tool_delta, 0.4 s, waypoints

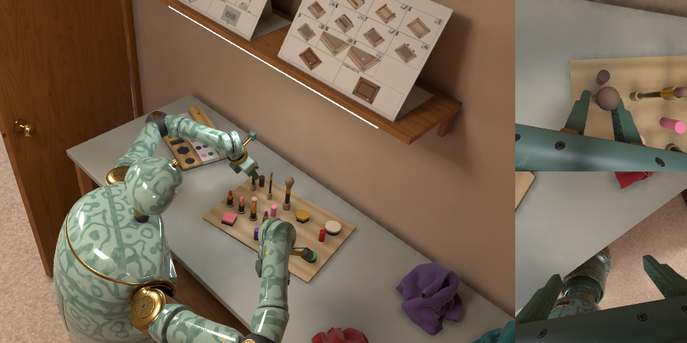R 100 1215 906, 0 100 0, 33 0 -94, 110. L 51 1321 1483, 40 87 30, 60 0 -80, 29. Base. Camera 1413, 3 66 75, 100 -5 0

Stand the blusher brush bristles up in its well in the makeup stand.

R500500500 L499500502 B500500500
